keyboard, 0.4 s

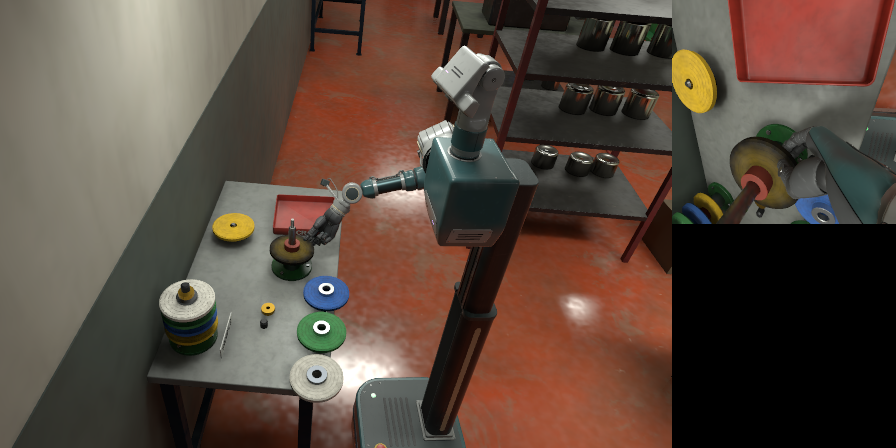R -28 1152 1333, -66 18 -73, -7 95 30, 7, tips 20 56 115, 22 80 126, 5 76 127, -10 40 66, -21 39 60. Base. Camera 1246, 4 63 78, 100 -6 0

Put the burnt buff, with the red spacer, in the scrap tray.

> r45 s1 x7
